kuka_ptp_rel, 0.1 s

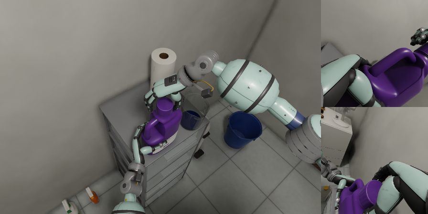R joints 91 -17 -78 47 103 -68 -38, 517 269 268, 1 0 -100, -14 99 0, 69, tips 15 5 124, 24 89 126, 6 89 125, -10 41 66. L joints -17 11 10 107 -39 15 141, 503 285 104, 72 -68 10, -67 -73 -14, 83, tips 16 3 125, 22 -96 125, 5 -94 126, -12 -93 122. Torso joints 501. Camera 102 260 838, 59 2 -81, 13 -99 6

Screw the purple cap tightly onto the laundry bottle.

R: PTP_REL {A1 -0.09, A2 0.10, A3 -0.65, A4 0.04, A5 0.52, A6 0.42, A7 -0.23}
R: GRIP(69.3)
L: PTP_REL {A1 0.14, A2 -0.39, A3 0.14, A4 -0.57, A5 -0.05, A6 0.55, A7 -0.33}
L: GRIP(68.5)
SET_torso({t1 3.2})
